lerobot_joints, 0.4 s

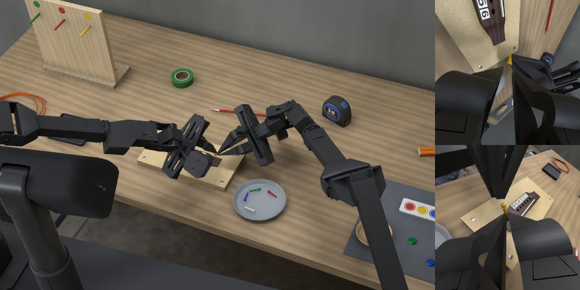R joints 36 52 52 59 70 50, 454 23 65, -30 78 -55, 63 59 50, 3. L joints 53 20 97 -23 21 -53, 419 36 89, 52 -46 -72, 62 -38 69, 14. Camera -628 -434 1314, 64 28 -72, 32 -94 -8
{"right_j1.pos": 36.3, "right_j2.pos": 52.0, "right_j3.pos": 51.6, "right_j4.pos": 59.1, "right_j5.pos": 69.9, "right_j6.pos": 49.7, "right_grip.pos": 5, "left_j1.pos": 53.3, "left_j2.pos": 19.7, "left_j3.pos": 97.3, "left_j4.pos": -22.7, "left_j5.pos": 21.4, "left_j6.pos": -52.9, "left_grip.pos": 21}

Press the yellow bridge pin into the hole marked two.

{"right_j1.pos": 36.3, "right_j2.pos": 52.0, "right_j3.pos": 51.5, "right_j4.pos": 59.1, "right_j5.pos": 69.9, "right_j6.pos": 49.7, "right_grip.pos": 0, "left_j1.pos": 52.4, "left_j2.pos": 21.1, "left_j3.pos": 97.1, "left_j4.pos": -22.5, "left_j5.pos": 20.1, "left_j6.pos": -53.4, "left_grip.pos": 21}
